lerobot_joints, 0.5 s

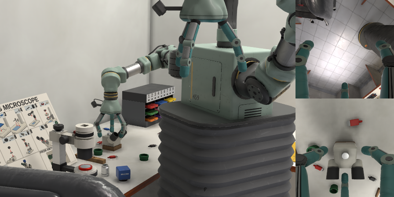R joints 93 118 -112 118 -126 88 -24, 163 -574 70, 0 0 -100, -100 0 0, 84, tips 0 -50 147, 43 25 147, -43 25 147. L joints 151 50 -126 75 -119 149 -131, 427 419 506, -1 0 -100, 0 -100 0, 142, tips 0 82 147, 71 -41 147, -71 -41 147. Torso joints 335. Base. Camera 998 1191 638, -49 -85 -21, -87 50 2
{"right_j1.pos": 93.2, "right_j2.pos": 117.8, "right_j3.pos": -111.8, "right_j4.pos": 117.9, "right_j5.pos": -126.4, "right_j6.pos": 88.2, "right_j7.pos": -23.7, "right_grip.pos": 59, "right_thumb_x.pos": 0.0, "right_thumb_y.pos": -50.3, "right_thumb_z.pos": 146.6, "right_index_x.pos": 43.3, "right_index_y.pos": 24.9, "right_index_z.pos": 146.5, "right_middle_x.pos": -43.3, "right_middle_y.pos": 25.3, "right_middle_z.pos": 146.6, "left_j1.pos": 150.5, "left_j2.pos": 49.6, "left_j3.pos": -126.0, "left_j4.pos": 75.1, "left_j5.pos": -119.4, "left_j6.pos": 148.8, "left_j7.pos": -131.1, "left_grip.pos": 100, "left_thumb_x.pos": 0.0, "left_thumb_y.pos": 82.0, "left_thumb_z.pos": 146.6, "left_index_x.pos": 71.1, "left_index_y.pos": -41.1, "left_index_z.pos": 146.5, "left_middle_x.pos": -71.1, "left_middle_y.pos": -41.0, "left_middle_z.pos": 146.5, "t1.pos": 334.6, "forward.pos": 0.0, "left.pos": 0.0, "turn_left.pos": 0.0}

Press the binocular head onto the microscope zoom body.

{"right_j1.pos": 94.7, "right_j2.pos": 117.2, "right_j3.pos": -116.7, "right_j4.pos": 116.8, "right_j5.pos": -127.1, "right_j6.pos": 84.2, "right_j7.pos": -21.7, "right_grip.pos": 46, "right_thumb_x.pos": 0.0, "right_thumb_y.pos": -42.3, "right_thumb_z.pos": 147.1, "right_index_x.pos": 37.7, "right_index_y.pos": 21.4, "right_index_z.pos": 146.9, "right_middle_x.pos": -37.0, "right_middle_y.pos": 21.8, "right_middle_z.pos": 146.9, "left_j1.pos": 150.7, "left_j2.pos": 49.3, "left_j3.pos": -126.3, "left_j4.pos": 74.7, "left_j5.pos": -119.4, "left_j6.pos": 149.0, "left_j7.pos": -131.6, "left_grip.pos": 100, "left_thumb_x.pos": 0.0, "left_thumb_y.pos": 82.0, "left_thumb_z.pos": 146.6, "left_index_x.pos": 71.1, "left_index_y.pos": -41.1, "left_index_z.pos": 146.5, "left_middle_x.pos": -71.1, "left_middle_y.pos": -41.1, "left_middle_z.pos": 146.5, "t1.pos": 332.6, "forward.pos": 0.0, "left.pos": 0.0, "turn_left.pos": 0.0}
